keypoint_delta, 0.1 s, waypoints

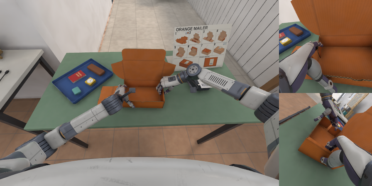R 140 574 411, -20 98 1, -98 -21 3, 6, tips 15 34 125, 23 55 124, 6 55 124, -10 43 56, -22 42 51. L -60 578 383, 43 87 22, 39 4 -92, 96, tips 15 30 112, 23 -123 113, 1 -125 113, -12 -124 110, -29 -119 90. Base. Head 0 55. Camera 1404, 0 81 58, 100 0 0

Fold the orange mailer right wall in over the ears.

R501501502493499498505501498t502514495i499497499m500497498r500500501l501500501 L505510499503499505501496504t500499500i486497496m514519505r500500500l500500499 B500500501
